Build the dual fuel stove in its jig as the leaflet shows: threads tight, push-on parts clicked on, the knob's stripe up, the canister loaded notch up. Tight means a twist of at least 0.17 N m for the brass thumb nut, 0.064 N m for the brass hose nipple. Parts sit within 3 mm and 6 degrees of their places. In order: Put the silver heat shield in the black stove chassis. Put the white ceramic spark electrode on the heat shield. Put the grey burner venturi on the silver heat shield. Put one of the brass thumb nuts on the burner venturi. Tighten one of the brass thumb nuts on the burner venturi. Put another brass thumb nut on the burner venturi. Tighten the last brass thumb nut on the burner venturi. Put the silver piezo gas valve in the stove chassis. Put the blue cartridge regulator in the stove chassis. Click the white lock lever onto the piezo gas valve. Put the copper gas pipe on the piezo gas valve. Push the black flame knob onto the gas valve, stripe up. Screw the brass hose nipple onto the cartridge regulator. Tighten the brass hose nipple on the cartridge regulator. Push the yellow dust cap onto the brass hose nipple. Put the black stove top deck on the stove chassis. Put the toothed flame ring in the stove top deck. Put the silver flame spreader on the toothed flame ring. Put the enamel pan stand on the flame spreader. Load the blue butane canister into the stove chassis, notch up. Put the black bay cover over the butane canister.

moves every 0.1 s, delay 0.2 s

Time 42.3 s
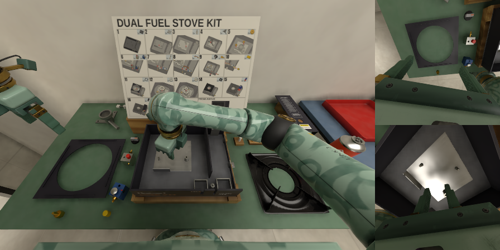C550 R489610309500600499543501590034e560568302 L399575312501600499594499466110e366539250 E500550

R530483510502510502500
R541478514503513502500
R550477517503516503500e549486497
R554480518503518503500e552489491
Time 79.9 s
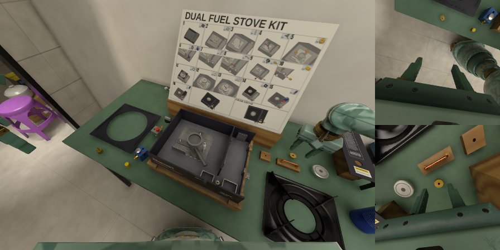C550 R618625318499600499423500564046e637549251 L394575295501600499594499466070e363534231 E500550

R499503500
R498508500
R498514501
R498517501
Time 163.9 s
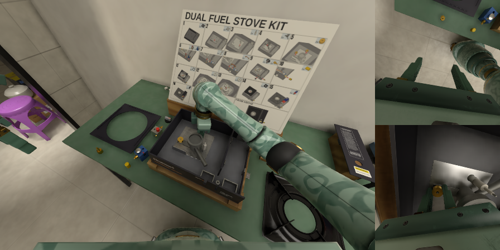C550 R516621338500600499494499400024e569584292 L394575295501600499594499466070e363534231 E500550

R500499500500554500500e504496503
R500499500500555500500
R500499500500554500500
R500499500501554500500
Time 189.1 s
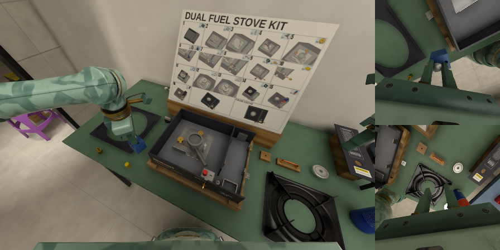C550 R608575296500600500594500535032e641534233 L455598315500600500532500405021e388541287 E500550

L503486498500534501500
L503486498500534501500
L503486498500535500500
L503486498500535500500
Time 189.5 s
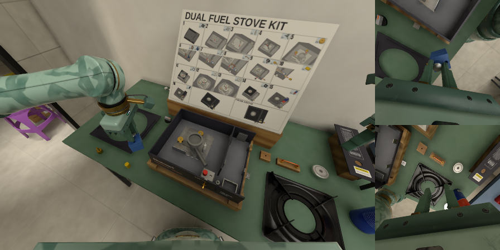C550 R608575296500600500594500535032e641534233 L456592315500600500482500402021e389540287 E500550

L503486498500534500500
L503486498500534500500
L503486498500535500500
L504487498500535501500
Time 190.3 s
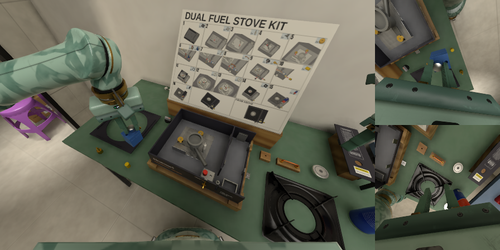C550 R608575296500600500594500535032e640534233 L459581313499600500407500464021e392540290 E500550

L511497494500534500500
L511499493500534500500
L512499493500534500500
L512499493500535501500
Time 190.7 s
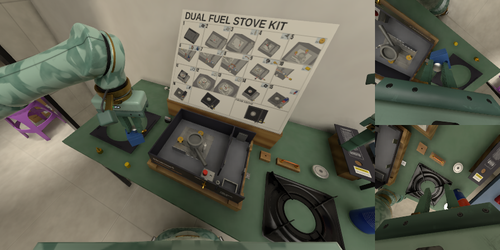C550 R608575296500600500594500535032e641534233 L464580311500600500402500519021e396544293 E500550

L513499493500535501500e511502507
L513500493499534500500e509498506
L512499494499534500500e509499506
L512499494500534500500e510499506
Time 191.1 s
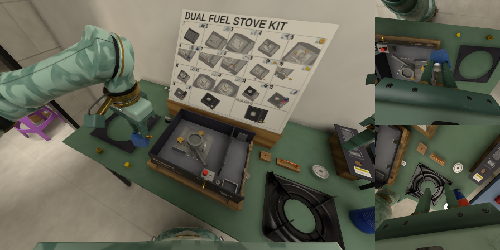C550 R608575296500600500594500535032e640534233 L469580308500600500424500565021e401545296 E500550

L512499494500533500500e510500506
L512499493500533500500e511498506
L511499494500530500500e509499505
L508499495500523500500e506498503
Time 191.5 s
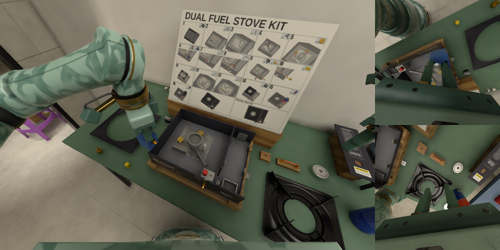C550 R608575296500600500594500535032e641534233 L474580306500600500458500591021e404545298 E500550

L505500497500515500500e503497502
L502499498500507500500e501496501
L501499499
hold
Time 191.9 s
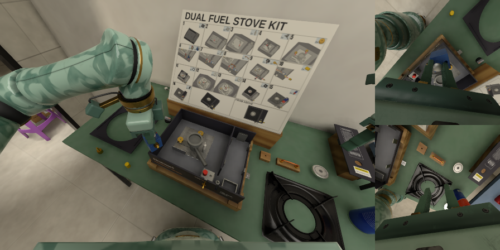C550 R608575296500600500594500535032e641534233 L477580304500600500487500599021e407544300 E500550

L500499500500500500500
hold
hold
B500501495
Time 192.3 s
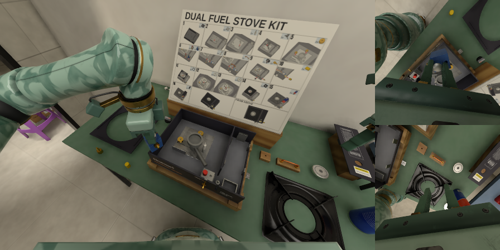C550 R608575296500600500594500535032e641534233 L477580305500600500487500599021e407544300 E500550

B501503485
B502506474
B502508464
B503511453
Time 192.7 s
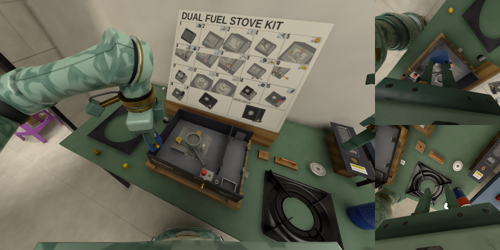C550 R608575296500600500594500535032e641534234 L477580305500600500487500599021e407544299 E500550

B504513444
B504514436
B505515430
B506517425
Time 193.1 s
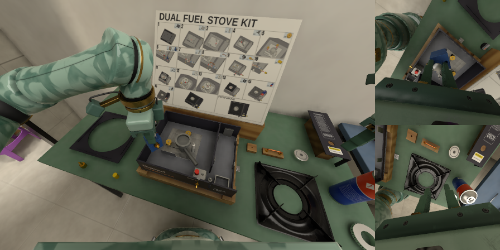C550 R608575296500600500594500535032e641534236 L477580305500600500487500599021e406544297 E500550

B506518421
L499500499 B506518418
B506518418
B506518419
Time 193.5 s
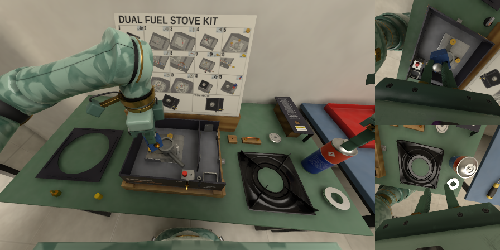C550 R608575296500600500594500535032e641534237 L477580305500600500487500599021e406544296 E500550

L500499500 B506518421
B505517424
B505516430
B504514438
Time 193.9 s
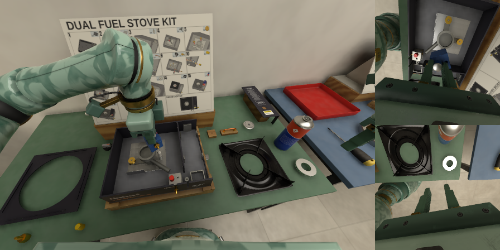C550 R608575296500600500594500535032e641534237 L477580304500600500487500599021e406544297 E500550

B504512444
B503510454
B502508464
B502506474
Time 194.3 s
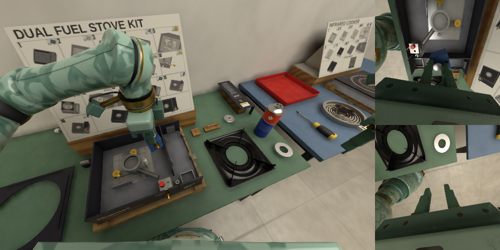C550 R608575296500600500594500535032e641534235 L477580305500600500487500599021e406544298 E500550

B501503486
hold
hold
hold
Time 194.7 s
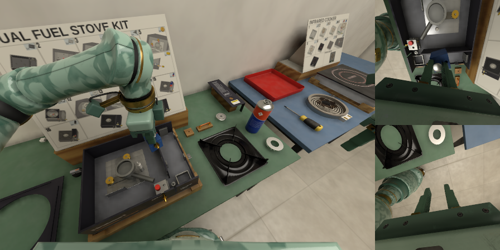C550 R608575296500600500594500535032e641534233 L477580304500600500487500599021e407544299 E500550

hold
L503499498500495500500
L507499495500489500500
L515499489500481500500
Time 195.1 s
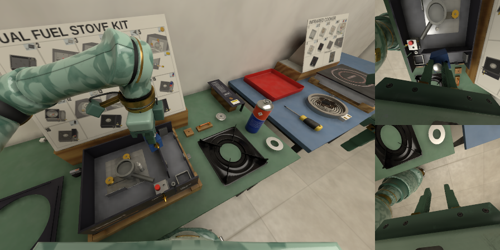C550 R608575296500600500594500535032e641534233 L477580304500600500487500599021e407544300 E500550

L522500485500474499500
L527502482500470499500
L529505481500467499500
L525513483500466500500
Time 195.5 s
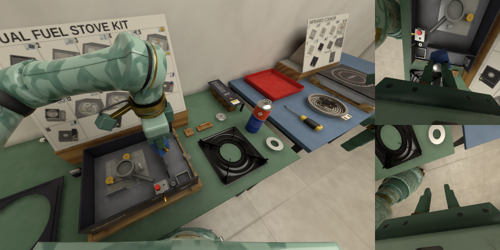C550 R608575296500600500594500535032e641534233 L484580300500600499457500590021e412539302 E500550

L520521486500466500500e520503506
L515529490500467499500
L512535491500466499500
L510535493501468499500
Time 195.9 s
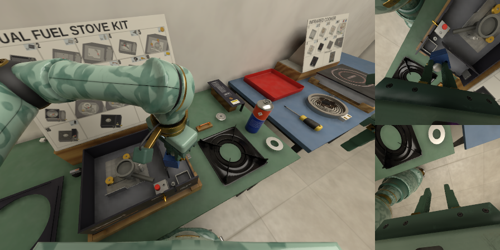C550 R608575296500600500594500535032e640534233 L494587293500600499420500559021e422536305 E500550

L509532494501471499500
L506525495500478499500
L504517496500485500500
L501508498500492500500
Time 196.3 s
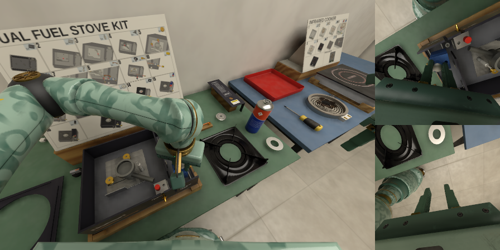C550 R608575296500600500594500535032e640534233 L498602290501600500401501516021e427544306 E500550

hold
hold
hold
L504500498
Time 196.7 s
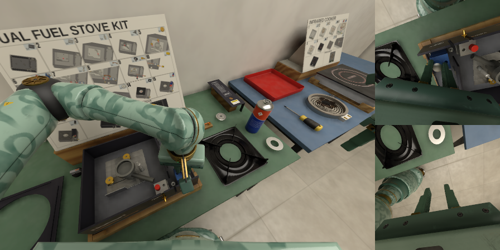C550 R608575296500600500594500535032e640534233 L499605290500600500400500509021e428545306 E500550

L507501496499500501500
L506503497
L502505499
L500509499
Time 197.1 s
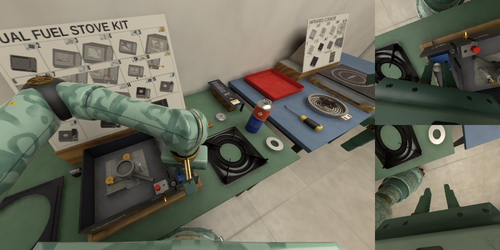C550 R608575296500600500594500534032e640534233 L501605289499600499400500509021e430545307 E500550

L499512499
L500511500
L500509500
L500506500
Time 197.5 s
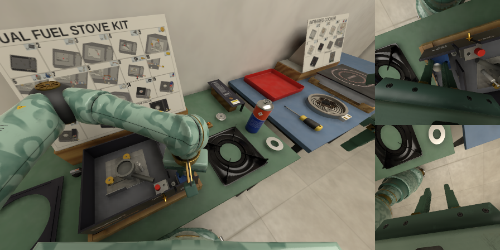C550 R608575296500600500594500535032e641534233 L501609289500600499400500509021e431548306 E500550

L500503499
hold
hold
L500501500500500500510
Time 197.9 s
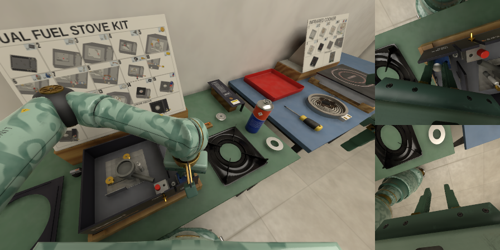C550 R608575296500600500594500535032e641534233 L501611289500600499400500509021e431550306 E500550

L500499500500500500508
L499494500e499500500
L499488499
L500481499
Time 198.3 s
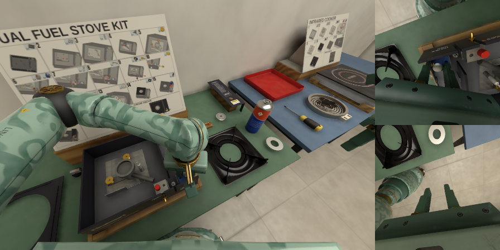C550 R608575296500600500594500535032e640534233 L501611289500600499400500509029e430550306 E500550

L500476500
L500478500
L500485499
L500492499
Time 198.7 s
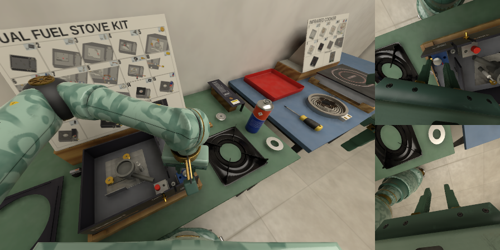C550 R608575296500600500594500535032e640534233 L501603289500600499400500509029e430545307 E500550

hold
hold
hold
L492497501500495501540
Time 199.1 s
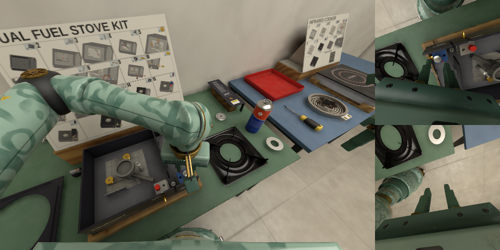C550 R608575296500600500594500535032e640534233 L501600289500600499400500509029e430542307 E500550

L481494502500489501540
L467489503500481502540
L455485504501473504510
L449483506502468505500
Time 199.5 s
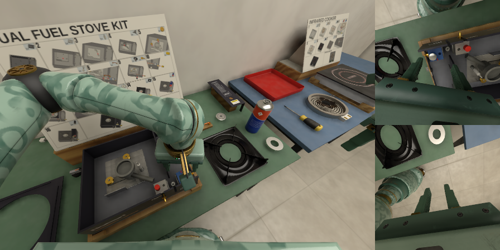C550 R608575296500600500594500535032e640534233 L495599290499600499400499498069e427539306 E500550

L445481506502465505500
L443481505502465505500
L443482505503465506500
L444482506505465506500e455481466
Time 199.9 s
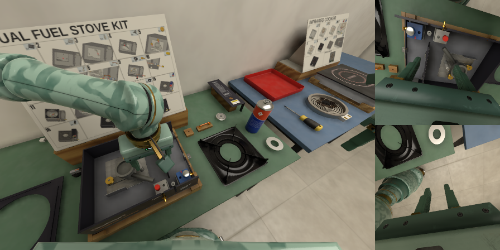C550 R608575296500600500594500535032e640534233 L474591292493600500412493453078e409528300 E500550

L444482506506465505500
L443483506506465505500
L442484505507465505500
L442485505508466504500
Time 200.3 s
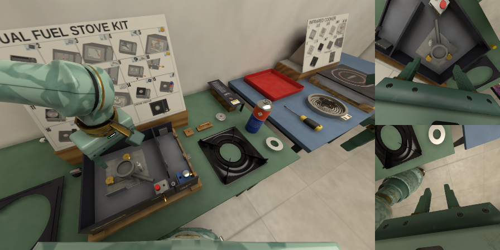C550 R608575296500600500594500535032e640534233 L450584295486599501446494416078e389520285 E500550

L441486504509466504500
L439488502511466503500
L438490501512466502500
L436493498514467501500
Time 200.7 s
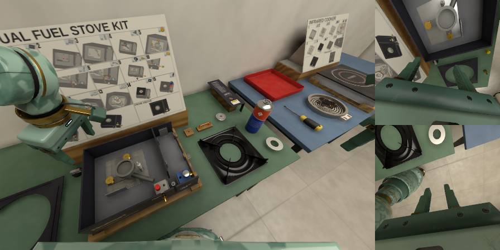C550 R608575296500600500594500535032e641534233 L426578297480598505493503400078e374519265 E500550

L435497496515469500500
L434503495516471498500
L435508496516473496500e500552441
L437515499515474493500e507551448
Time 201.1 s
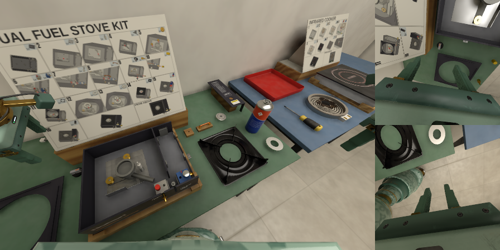C550 R608575296500600500594500535032e641534233 L400576296477596515538523410078e364533239 E500550

L439521504514476491500e512548460
L442527511513477490500e512536474
L446532518512478489500e508520485
L450535524510478489500e501501497
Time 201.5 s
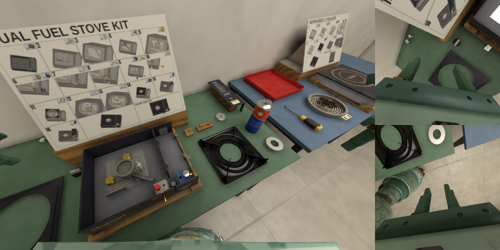C550 R608575296500600500594500535032e641534233 L374583297481594527570532436078e366554218 E500550

L453536529509477489500e495486507
L458537533508476489500e491473518
L461539538507475489500e489461532
L464539540506475490500e491459546
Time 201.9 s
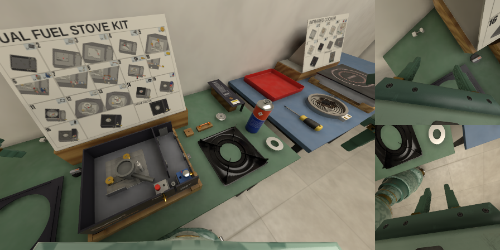C550 R608575296500600500594500535032e641534233 L355598307487593534591524467078e367556216 E500550

L467539542506475490500
L469536542506476490500e505481564
L472532540505477491500
L480526531504482493500e512510550
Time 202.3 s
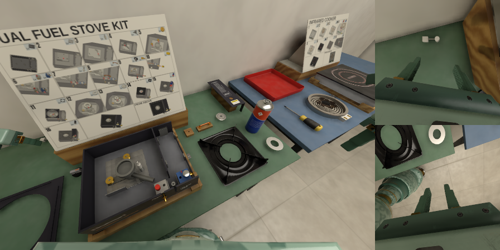C550 R608575296500600500594500535032e641534233 L340615324490592537599510503078e363540235 E500550

L488517522503488496500
L494510509
L498502504501498500500
hold
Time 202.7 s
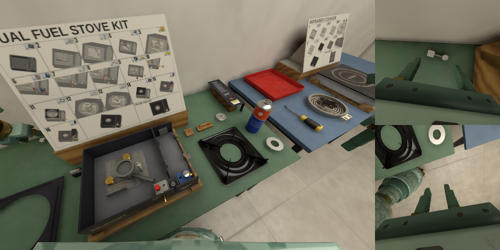C550 R608575296500600500594500535032e641534233 L333625336490592538597499526078e368542257 E500550

hold
L499503502501502501500
L498507504501504500500
L498512506500505500500
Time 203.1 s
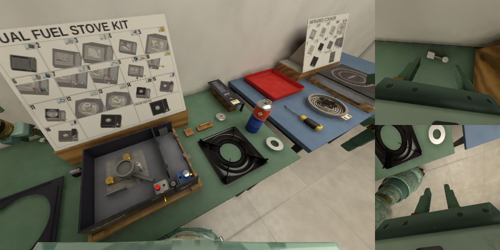C550 R608575296500600500594500535032e641534233 L333625336490592539596500526078e368542257 E500550

L498515507500505500500
L498516507500504501500
L498514506500503501500
L499510505
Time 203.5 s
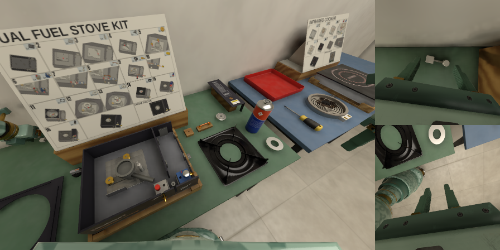C550 R608575296500600500594500535032e641534233 L332631339493592540598500519078e371546262 E500550

L500506503
hold
hold
hold
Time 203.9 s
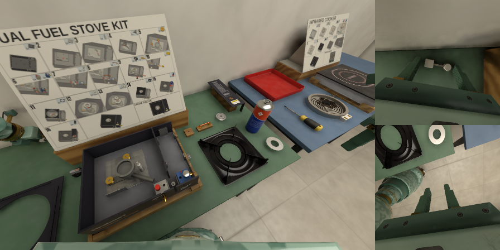C550 R608575296500600500594500535032e641534233 L332635340493592540598500518078e374551266 E500550

hold
hold
L500499500
hold
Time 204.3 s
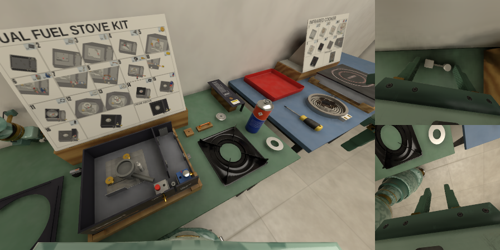C550 R608575296500600500594500535032e641534233 L332635340493592540598500518078e374551266 E500550

hold
hold
L500500500500500500460
L500500500500500500460
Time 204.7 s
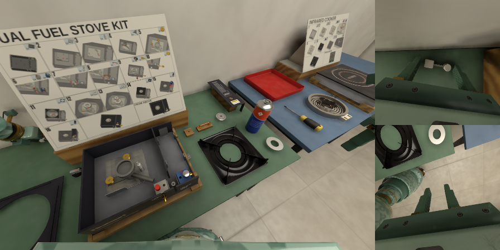C550 R608575296500600500594500535032e641534233 L332635340493592540598500518078e374551266 E500550

L500500500500500500460
L500499500500500500490
L500499500500500500490
L500499499500500500490
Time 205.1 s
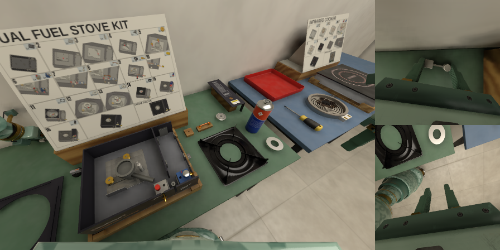C550 R608575296500600500594500535032e641534233 L332635341493592540598500518059e374551266 E500550

L500496499
L500492499
L500488500
L500484500
